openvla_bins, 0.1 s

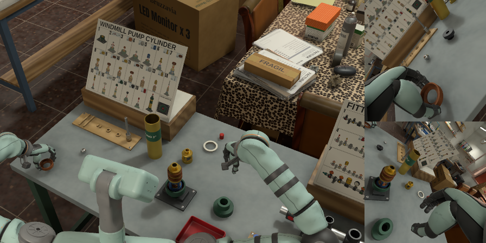R 151 132 1266, 1 72 69, -26 -67 70, 33, tips 13 17 104, 20 62 106, 5 62 105. L -509 156 1551, 1 72 69, -61 56 -56, 44, tips 13 -11 105, 20 -67 105, 5 -67 105. Base. Camera 1214, -1 -72 -69

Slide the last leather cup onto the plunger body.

128 128 128 128 128 128 105 128 128 128 128 128 128 128 128 128 143 123 118 128 128 128 91 128 128 128 128 128 128 128 128 128 128 128 128
